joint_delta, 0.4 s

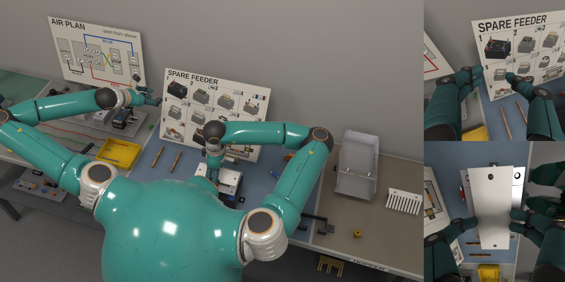R joints 96 38 -69 126 -87 92 106, 294 -19 991, 4 0 -100, -100 -2 -4, 49, tips 0 -35 132, 12 31 131, -12 31 131. L joints 88 107 -78 134 -116 34 -40, 481 292 1102, 77 -27 -58, -33 -94 0, 38, tips 0 28 146, 12 -27 147, -12 -27 147. Torso joints 481. Base. Camera -389 -274 2054, 59 23 -77, 33 -94 -3

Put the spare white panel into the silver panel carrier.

R493497491503485496506485t500510497i500493498m500493498 L500500500500500500500501t500501500i500500500m500501499 B500500500
